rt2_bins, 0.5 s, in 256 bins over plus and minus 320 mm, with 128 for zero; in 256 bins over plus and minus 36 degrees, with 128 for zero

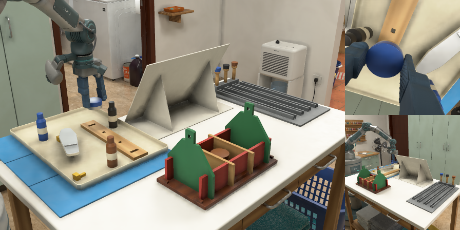R 603 321 994, 0 0 -100, -100 -10 0, 54. Base. Camera -49 -788 1513, 63 66 -41, 72 -69 -1

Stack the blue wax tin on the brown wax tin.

0 139 84 133 127 127 74 130 128 128 128
